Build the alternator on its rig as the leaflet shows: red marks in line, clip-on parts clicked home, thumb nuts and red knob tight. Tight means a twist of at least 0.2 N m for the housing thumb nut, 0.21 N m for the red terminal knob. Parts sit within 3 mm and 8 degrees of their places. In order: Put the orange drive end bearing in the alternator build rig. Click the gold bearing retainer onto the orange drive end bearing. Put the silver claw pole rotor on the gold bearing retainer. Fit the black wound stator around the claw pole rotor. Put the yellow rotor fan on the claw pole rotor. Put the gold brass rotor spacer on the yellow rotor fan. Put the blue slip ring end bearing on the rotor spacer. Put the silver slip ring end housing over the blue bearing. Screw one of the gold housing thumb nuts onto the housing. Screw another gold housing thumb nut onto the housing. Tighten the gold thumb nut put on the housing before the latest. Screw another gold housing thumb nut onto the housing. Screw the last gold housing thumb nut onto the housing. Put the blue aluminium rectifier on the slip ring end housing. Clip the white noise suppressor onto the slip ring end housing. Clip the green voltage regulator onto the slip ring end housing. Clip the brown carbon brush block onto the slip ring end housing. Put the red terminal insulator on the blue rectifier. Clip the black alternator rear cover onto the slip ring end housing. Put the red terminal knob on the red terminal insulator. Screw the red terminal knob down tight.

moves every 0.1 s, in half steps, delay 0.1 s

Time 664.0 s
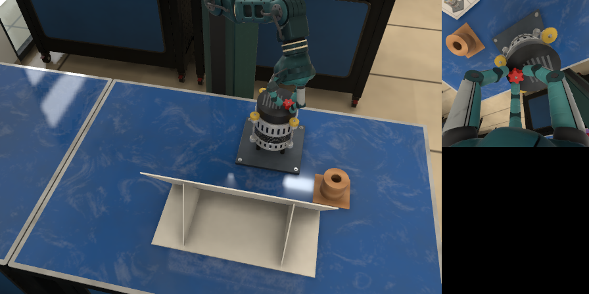C552 R543696439500600500464500593027t500478652i520511652m481511652e500658506

R500500500500564500500t500504498i493496497m508496496
R500500500500600500500t500502499i495497498m506497497
R500500500500614500500m506496497
R502500501500614500500t500504498i494497497m507496496
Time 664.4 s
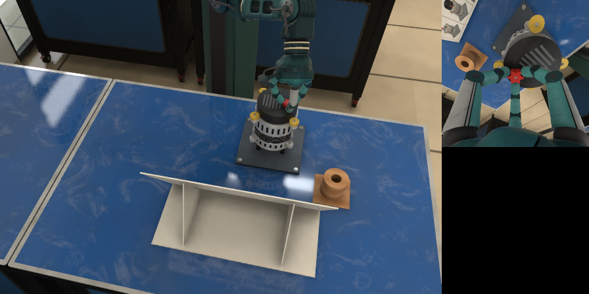C552 R543696439500600500512500599025t500480651i518510651m481511652e503656506

R501500498500616500500t500505498i493496497m508495496
R501498498499602502500
R500498500501574503500i491495496m507496497
R500498500501550503500
